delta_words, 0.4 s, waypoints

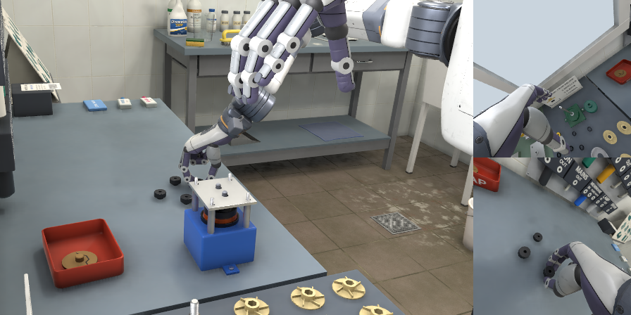R -52 484 1025, 0 100 0, -98 0 18, 18, tips 15 31 124, 24 65 126, 6 63 125, -10 40 63, -21 39 57. L 64 115 476, 0 100 0, 92 0 40, 96, tips 15 12 123, 21 -106 124, 4 -106 125, -13 -107 122, -28 -104 102. Base. Camera 505, 2 38 92, 100 -6 0

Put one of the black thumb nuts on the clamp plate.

R right 4 up 70 near 13 ccw 8 close 16t501514496i499492497m499494498r500501495l500501496 L right 0 B500500500
